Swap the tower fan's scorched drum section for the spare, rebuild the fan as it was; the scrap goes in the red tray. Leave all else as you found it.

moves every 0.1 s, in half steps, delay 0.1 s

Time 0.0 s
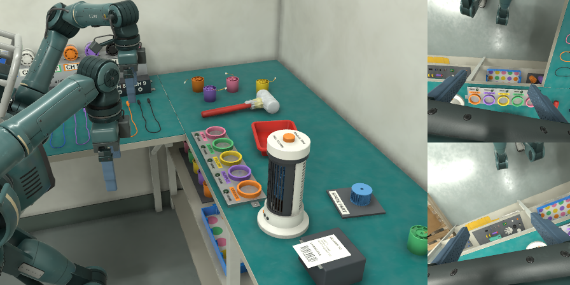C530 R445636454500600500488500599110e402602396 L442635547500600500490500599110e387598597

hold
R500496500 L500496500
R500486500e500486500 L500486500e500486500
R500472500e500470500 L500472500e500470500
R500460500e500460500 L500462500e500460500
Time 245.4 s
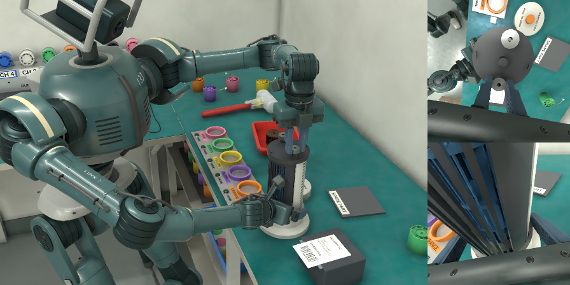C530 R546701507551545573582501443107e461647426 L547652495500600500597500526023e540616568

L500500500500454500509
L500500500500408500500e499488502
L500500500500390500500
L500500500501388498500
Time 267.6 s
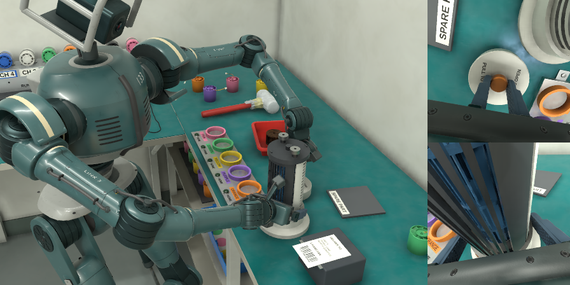C530 R546701507551545573582501443107e461647426 L557705537500600500403500476029e526626602

L505426496
L510410490
L515400486
L521398480
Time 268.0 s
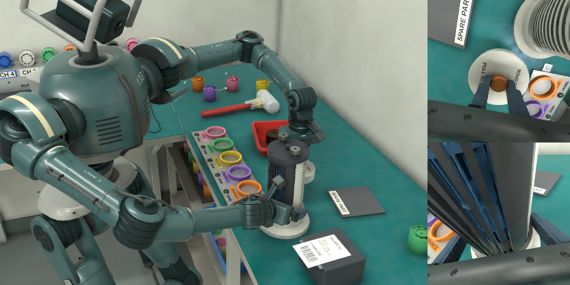C530 R546701507551545573582501443107e461647426 L558686535500600500403500476029e526622603

Re500502500 L527398475e518472474
Re503492499 L530402470
L535404463
L538408458
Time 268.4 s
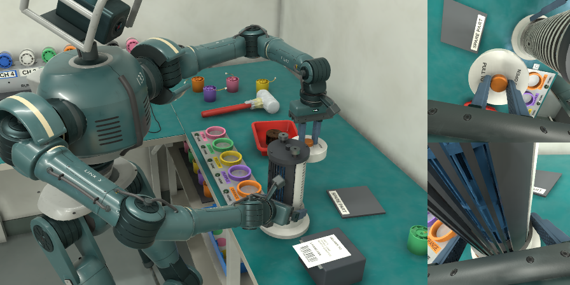C530 R546701507551545573582501443107e462647426 L565664529500600500403500476029e530616596

L537410453500498500500
L535414446
L528418439
L507430437
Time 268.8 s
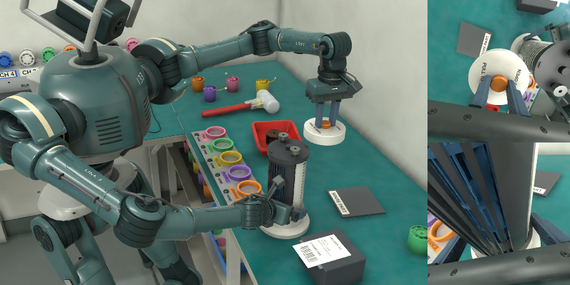C530 R546701507551545573582501443107e462647426 L572645518499600500403499475029e536609582

L480442438e508466450
L444464454e500474478
L413484471
L402502491
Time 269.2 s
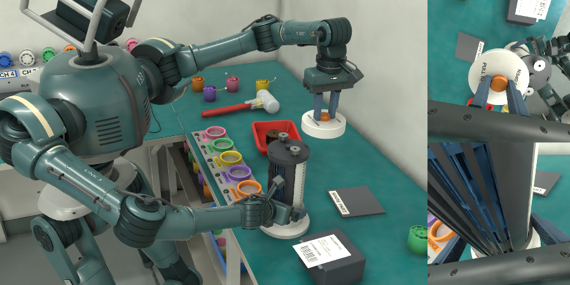C530 R546701507551545573582501443107e462647426 L561636508500600500403500475029e537604576

L404512502
L425516507
L448514508
L473508503
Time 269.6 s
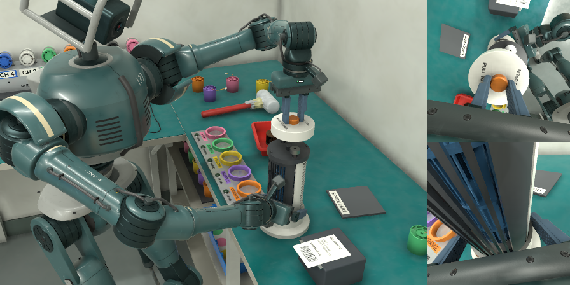C530 R546701507551545573582501443107e462647426 L544639509500600500403500475029e536605581

L492504502
hold
hold
hold
L504506491
